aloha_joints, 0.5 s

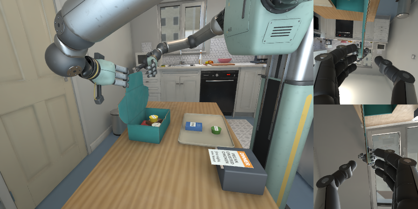R joints 54 67 -69 109 -26 26 -31, 538 -120 276, 22 91 -34, -97 24 2, 36, tips 0 -28 145, 23 26 147, 0 26 147, -23 26 147. L joints 87 45 -108 71 -25 67 -41, 603 133 277, -18 -92 -34, 98 -19 0, 35, tips 0 27 145, 23 -26 147, 0 -26 147, -23 -26 147. Torso joints 705. Base. Camera 425 684 359, 6 -95 -32, -100 -5 -4
[1.522, 0.782, -1.885, 1.245, -0.442, 1.173, -0.723, 0.28, 0.000, 0.027, 0.145, 0.023, -0.026, 0.147, 0.000, -0.026, 0.147, -0.023, -0.026, 0.147, 0.942, 1.163, -1.199, 1.907, -0.454, 0.461, -0.538, 0.29, 0.000, -0.028, 0.145, 0.023, 0.026, 0.147, 0.000, 0.026, 0.147, -0.023, 0.026, 0.147, 0.705, 0.000, 0.000, 0.000]

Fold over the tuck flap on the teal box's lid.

[1.541, 0.759, -1.921, 1.224, -0.450, 1.227, -0.746, 0.29, 0.000, 0.027, 0.145, 0.023, -0.026, 0.147, 0.000, -0.026, 0.147, -0.023, -0.026, 0.147, 0.943, 1.160, -1.200, 1.902, -0.456, 0.468, -0.546, 0.29, 0.000, -0.028, 0.145, 0.023, 0.025, 0.147, 0.000, 0.026, 0.147, -0.023, 0.026, 0.147, 0.705, 0.000, 0.000, 0.000]
